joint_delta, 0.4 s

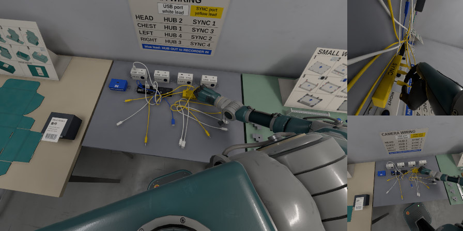R joints 1 58 -45 86 54 23 -72, 506 -311 59, 88 -24 -41, 31 94 11, 0, tips 17 35 106, 19 56 109, 6 45 62, -10 43 55, -22 42 51. Torso joints 843. Base. Head -18 65. Camera 108 -24 742, 39 -13 -91, -31 -95 0

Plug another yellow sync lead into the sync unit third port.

R497489502489499501492501t502514492i503486491m500499500r500500500l501500500 B500500500
